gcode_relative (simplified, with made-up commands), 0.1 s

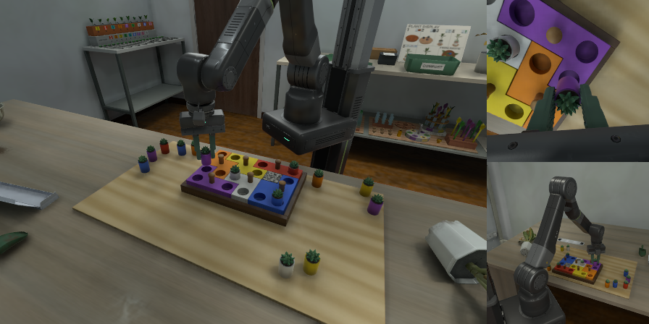R 523 138 97, -1 0 -100, 95 -31 0, 28. Base. Camera 715 707 454, -40 -74 -54, -88 48 0

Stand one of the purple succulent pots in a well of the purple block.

G91 G1 X0.3 Y-0.1 Z-0.6 A0.0 B0.0 C0.0 S25.5
